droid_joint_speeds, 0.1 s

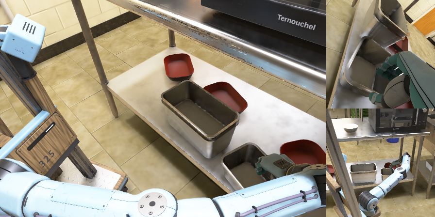R joints -4 83 75 39 -32 87 -99, 942 322 137, -1 11 -99, -72 69 9, 39, tips 15 20 124, 21 74 125, 4 74 125, -13 74 122, -27 76 109. Torso joints 146. Camera 871 -132 866, -36 61 -71, 90 42 -10

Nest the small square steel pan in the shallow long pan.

[-0.02, 0.01, -0.01, -0.04, 0.00, 0.02, -0.02, 0.58, 0.000, 0.000, 0.000, 0.000, 0.000, 0.000, 0.000, 0.000, 0.000, 0.000, 0.000, 0.000, 0.000, 0.000, 0.000, 0.000]
